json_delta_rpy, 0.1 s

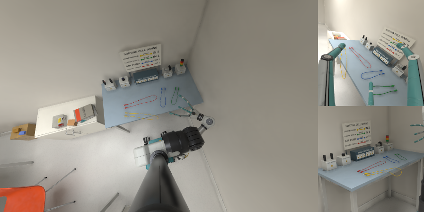R 313 -268 308, 75 62 -24, 60 -79 -14, 175, tips 0 -96 200, 83 48 200, -83 48 200. Base. Camera 22 -35 1179, 35 -9 -93, -27 -96 -1

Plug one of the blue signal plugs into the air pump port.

{"arm": {"position": {"x": 0.2, "y": 1.6, "z": 0.3}}, "base": {"forward": 18.6, "left": 14.8, "turn_left": 0.0}}
